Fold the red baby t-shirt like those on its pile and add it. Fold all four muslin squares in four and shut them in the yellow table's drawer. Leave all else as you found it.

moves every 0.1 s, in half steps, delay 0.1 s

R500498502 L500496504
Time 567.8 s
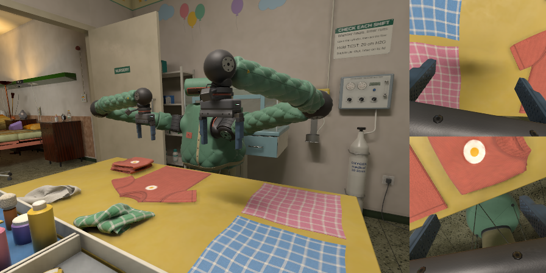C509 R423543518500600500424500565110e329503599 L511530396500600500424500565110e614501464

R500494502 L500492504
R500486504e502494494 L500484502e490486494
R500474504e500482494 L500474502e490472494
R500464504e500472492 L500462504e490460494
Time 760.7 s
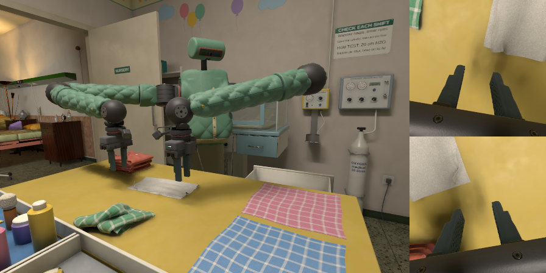C509 R416560444500600500450500413040e319481521 L481559412501600500550499587036e599478450

R460496534500508502500 L452498519500508500500 B505501519
R462496534500508500500 L454498519500508500500 B505501518
R464496532500506500500 L456496519500506502500 B504501517
R466496530500506500500 L460496516500506502500 B504501516
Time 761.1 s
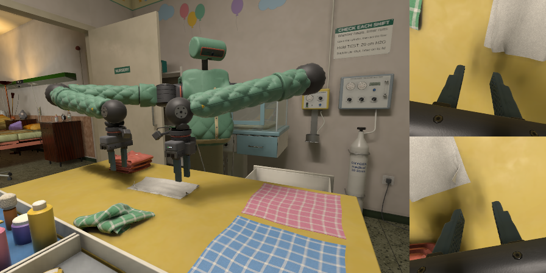C509 R416559444500600500450500414040e318483521 L481560412501600500550499587036e598478451

R468496530500506500500 L462496514500506500500 B504501516
R470496528500506500500 L464496512498506500500 B504501515
R472498524500506500500 L466498512498506500500e460504490 B504501514
R474498522 L468498512500504500500e460504490 B504501512
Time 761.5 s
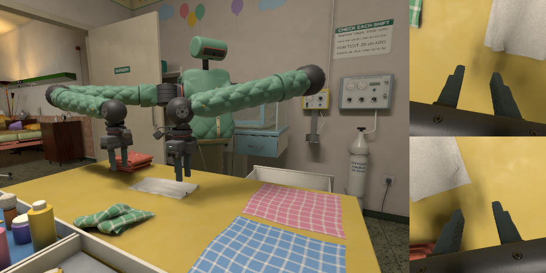C509 R416559444500600500450500413040e318484521 L482560412501600500550500587036e599479452

R476498522500504502500 L470496512500504500500 B503501511
R478496520500504502500 L474496512500504500500 B503500510
R482496520500504500500 L478496512500504500500 B503500510
R482496516500504500500 L478496510 B502501509
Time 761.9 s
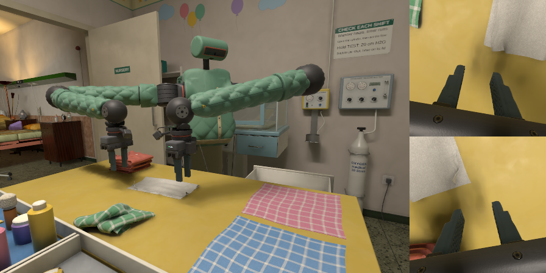C509 R416559443499600500450499413040e319485521 L482559412501600500550499587036e598478453

R486498514 L480498508500504502500 B502501508
R488496514500502500500 L484496508 B502500506
R490496512 L490498506 B501500505
R490498510500502500500 L490498506 B501500504
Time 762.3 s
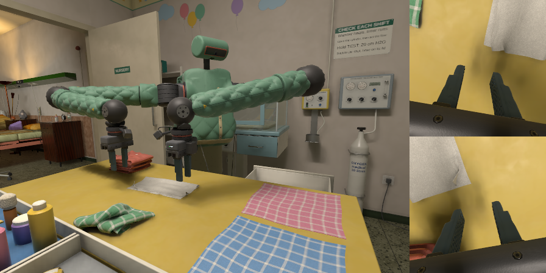C509 R417559443500600500450500413040e319486521 L482560412500600500550500587036e599479453

R496496508 L492496504500502500500 B501500504
R498496506
L500498502
L500496504
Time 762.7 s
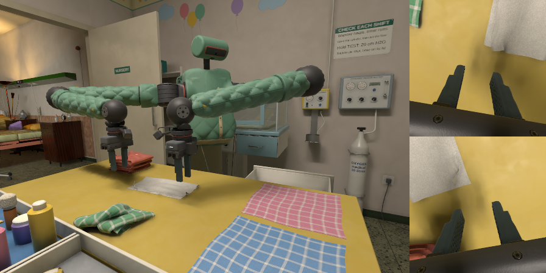C509 R417559443499600500451500413040e319486521 L482560412500600501550499587036e599479454

L500496504
hold
hold
R502496494500494500500 L502496514500494502500
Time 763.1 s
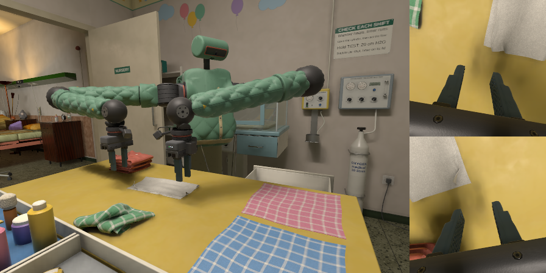C509 R416559443499600500451500413040e319486521 L482560412500600500550499587036e599479453

R504496486498486498500 L502496528500486502500
R508498480498476496500 L502498542502476504500
R510498474498470496500 L503498552502470504500
R510496472498468496500 L503498554502468504500
